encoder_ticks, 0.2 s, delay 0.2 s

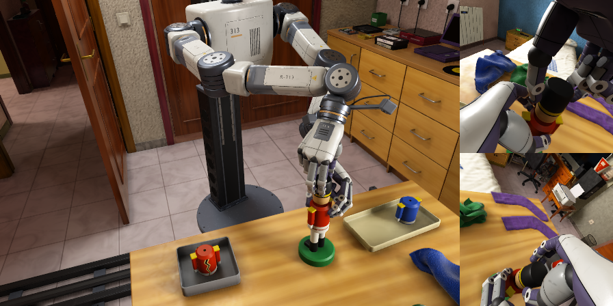R joints 86 11 -80 43 43 -98 95, 744 -215 226, 0 0 -100, 37 -93 0, 41, tips 14 18 125, 24 74 126, 6 75 126, -10 41 58, -22 41 53. L joints 72 -9 -87 43 27 -31 120, 741 -211 153, 25 -75 -61, -95 -32 0, 41, tips 15 -18 124, 25 -74 125, 7 -74 125, -10 -43 56, -22 -41 51. Torso joints 682. Base. Camera 1168 -683 697, -74 41 -53, 52 85 -7
3028,2178,1142,2538,2542,929,3130,41,14,18,125,24,74,126,6,75,126,-10,41,58,-22,41,53,2862,1940,1055,2533,2351,1695,3416,41,15,-18,124,25,-74,125,7,-74,125,-10,-43,56,-22,-41,51,682,0,0,2048

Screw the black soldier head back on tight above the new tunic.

3011,2379,1138,2809,2639,1194,2720,46,15,16,124,23,77,126,6,77,126,-10,39,63,-21,39,57,2863,1939,1054,2529,2355,1696,3413,26,16,-47,116,23,-59,122,6,-59,121,-10,-43,56,-21,-41,52,680,0,0,2048
